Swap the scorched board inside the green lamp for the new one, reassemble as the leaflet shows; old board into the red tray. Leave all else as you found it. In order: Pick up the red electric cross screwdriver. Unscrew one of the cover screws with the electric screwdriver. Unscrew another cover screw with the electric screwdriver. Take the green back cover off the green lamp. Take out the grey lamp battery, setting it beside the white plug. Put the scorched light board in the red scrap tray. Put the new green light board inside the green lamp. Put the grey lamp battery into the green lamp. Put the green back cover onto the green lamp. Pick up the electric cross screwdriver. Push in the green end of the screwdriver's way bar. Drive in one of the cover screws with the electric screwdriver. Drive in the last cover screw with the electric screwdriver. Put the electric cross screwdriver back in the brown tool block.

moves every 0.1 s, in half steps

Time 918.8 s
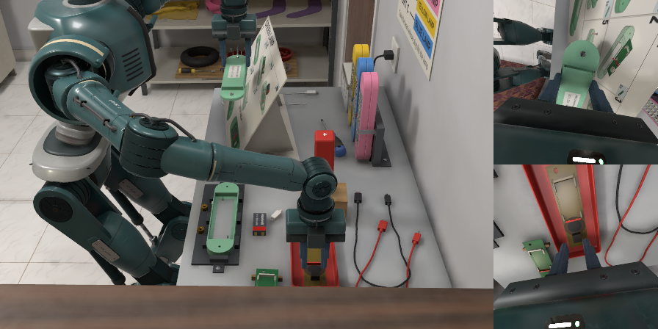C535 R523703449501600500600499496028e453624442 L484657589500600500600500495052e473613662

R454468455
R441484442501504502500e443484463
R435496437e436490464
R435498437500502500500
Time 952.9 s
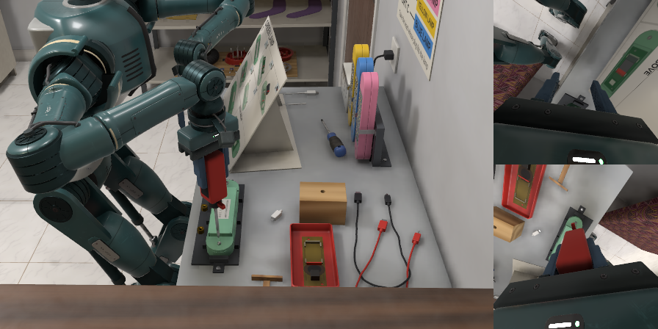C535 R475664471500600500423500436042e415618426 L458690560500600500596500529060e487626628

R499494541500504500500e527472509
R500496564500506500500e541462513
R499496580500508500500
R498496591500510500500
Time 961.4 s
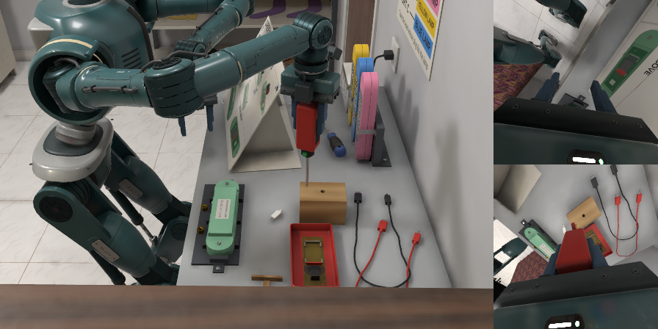C535 R526656500499600500592501461042e464605457 L458690560500600500596500529060e487626628

R548500477499442498500
R535498483499456498500
R524498489500470500500
R513498494500484500500
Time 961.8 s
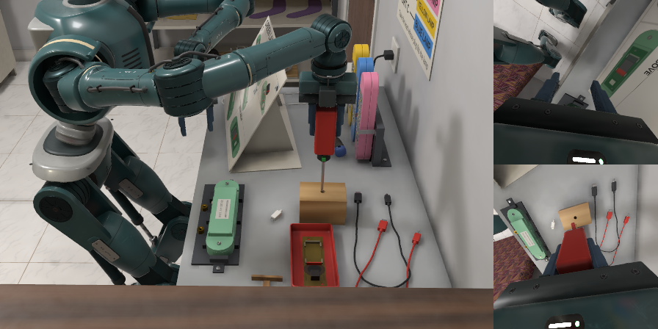C535 R533656496499600500599501489042e467606460 L458690560500600500596500529060e487626628

R504498499
hold
hold
hold
R502506516
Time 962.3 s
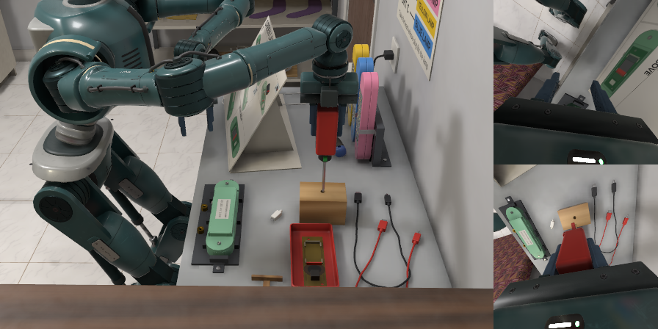C535 R533656497500600500600500490042e467607461 L458690560500600500596500529060e487626628

R505514529
R504524525
R500532510
R500546503
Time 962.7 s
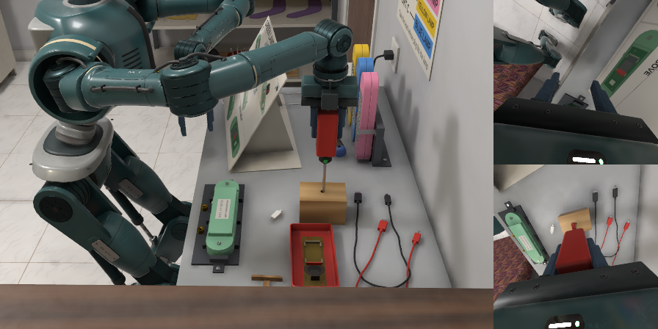C535 R534661501500600500600500490042e469609463 L458690560500600500596500529060e487626628

R500554500
R500554500e498516494
R500548500499500498500
R500534500
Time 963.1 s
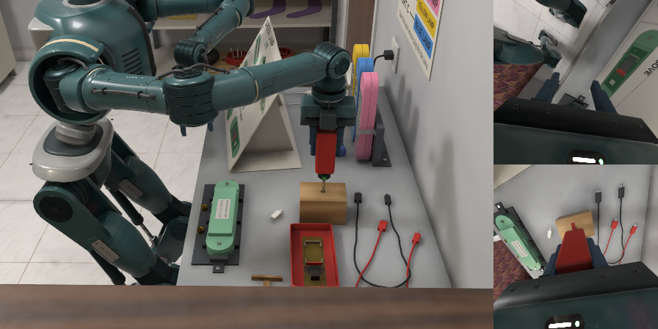C535 R534673501500600500600500490042e470613462 L458690560500600500596500529060e487626628

R502522499
R502510499
hold
hold
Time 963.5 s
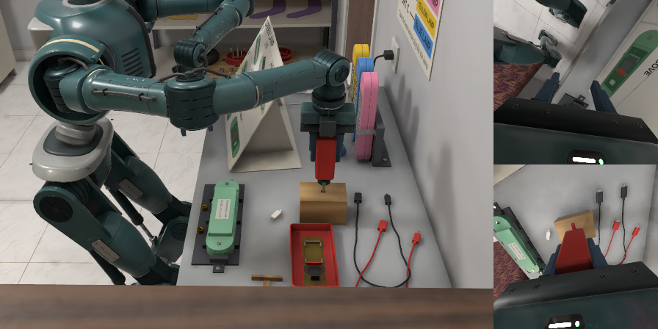C535 R534676501500600500600500490042e470614462 L458690560500600500596500529060e487626628

R499502498499500498524
hold
R500502500
hold
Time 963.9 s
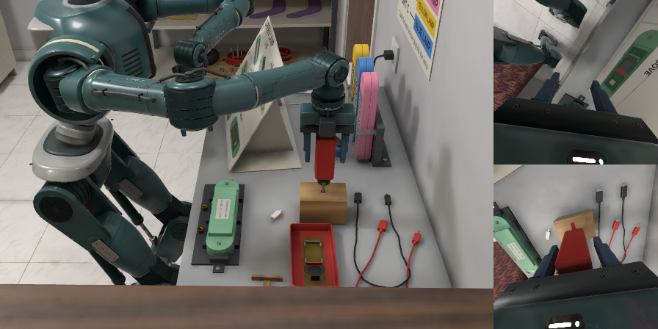C535 R534676501500600500600500490066e470614462 L458690560500600500596500529060e487626628

hold
hold
hold
hold
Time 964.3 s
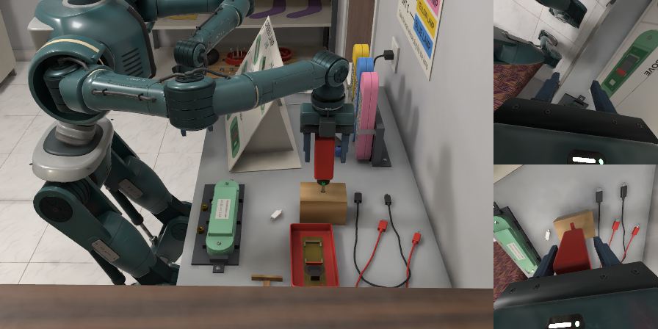C535 R534676501500600500600500490066e470614462 L458690560500600500596500529060e487626628

R502496509500500500504
R501492524
R503484543
R504480560
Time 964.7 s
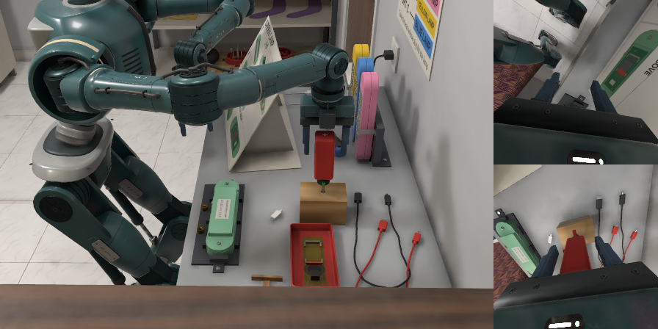C535 R534674508500600500600500490070e471614465 L458690560500600500596500529060e487626628

R505478567
R505478567
R506480559
R505484545
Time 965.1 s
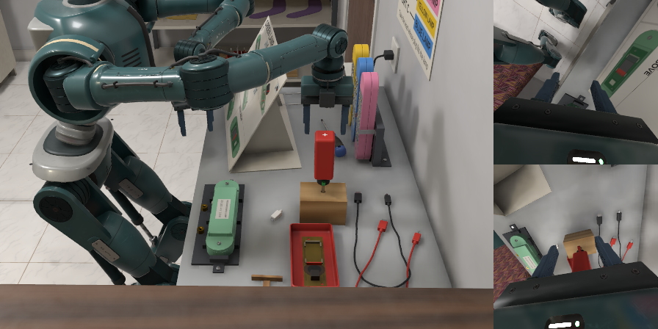C535 R536669521500600500600500490070e476612474 L458690560500600500596500529060e487626628

R501490527
R500496513
hold
hold
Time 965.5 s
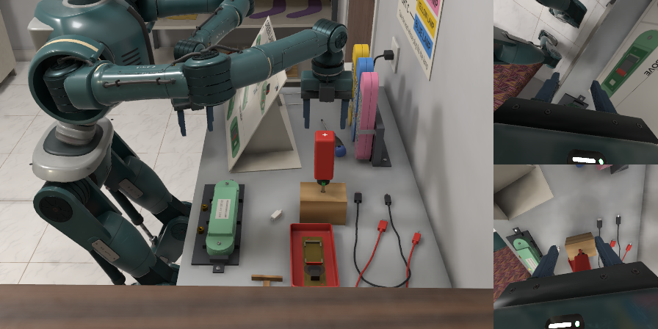C535 R536668524500600500600500490070e477611477 L458690560500600500596500529060e487626628

hold
hold
hold
hold
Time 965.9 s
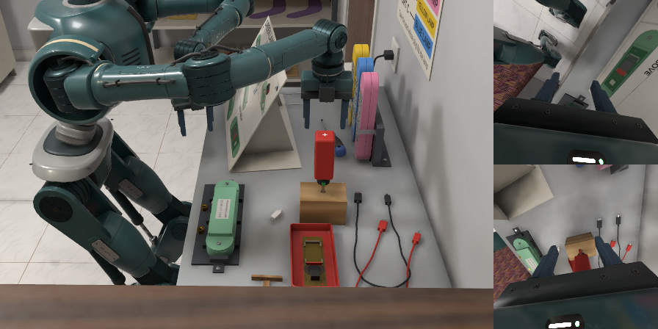C535 R536668524500600500600500490070e477611477 L458690560500600500596500529060e487626628

hold
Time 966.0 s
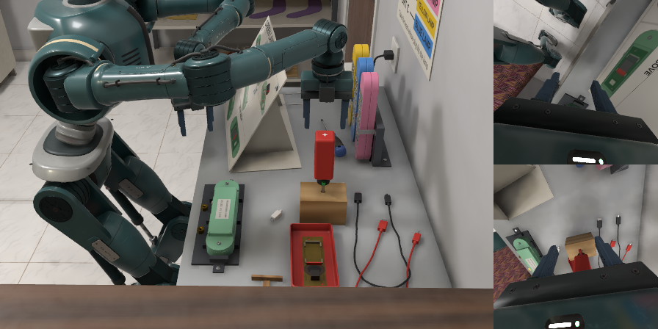C535 R536668524500600500600500490070e477611477 L458690560500600500596500529060e487626628

hold
hold
hold
hold
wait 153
done
